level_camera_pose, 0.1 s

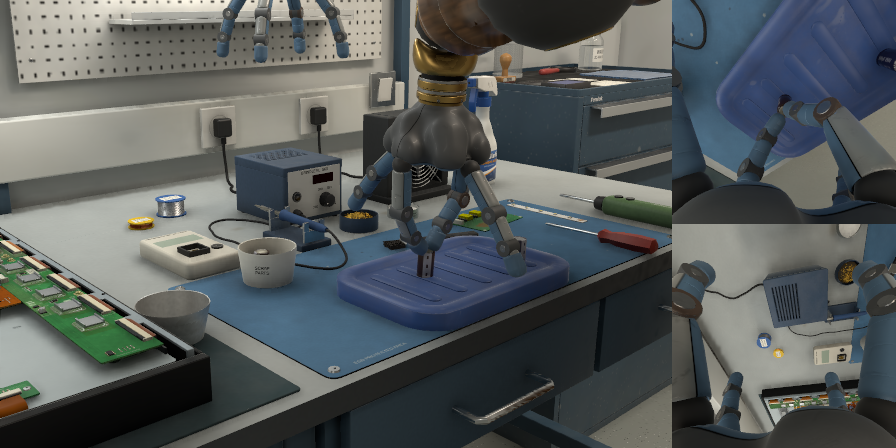R -95 78 1396, 0 100 0, -24 0 -97, 195, tips 0 -110 179, 109 0 179, 0 109 179, -109 0 179. L 115 296 960, -6 100 6, 76 0 65, 3, tips 0 12 178, 139 0 163, 0 -11 178, -141 0 162. Camera 1168, 0 27 96, 100 1 0
R476519599500600500476500403195t500500500i500500500m500500500r500500500 L529574490494600506576500565003t500500500i500500500m500500500r500500500

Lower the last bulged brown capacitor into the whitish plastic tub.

R476520599 L529574490494600506576500565000t500494497i492500505m500509494r508500506
